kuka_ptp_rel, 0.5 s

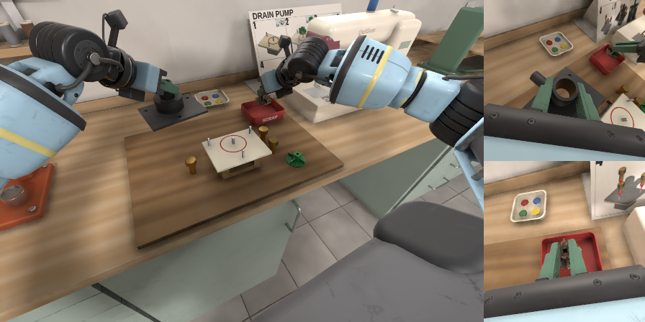R joints 113 59 -81 89 -119 53 37, 699 -394 999, 74 1 -67, 1 -100 -1, 15. L joints 109 2 -58 63 -116 60 3, 694 -108 1079, 50 -62 -60, -78 -63 -1, 35. Torso joints 397. Base. Head -29 45. Camera 190 -39 1304, 62 -34 -70, -48 -88 0

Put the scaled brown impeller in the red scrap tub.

R: PTP_REL {A1 -1.85, A2 0.00, A3 -0.28, A4 -0.09, A5 -1.45, A6 -1.73, A7 0.92}
R: GRIP(7.9)
L: PTP_REL {A1 0.00, A2 -0.08, A3 -0.01, A4 -0.17, A5 0.02, A6 -0.04, A7 -0.09}
L: GRIP(25.9)
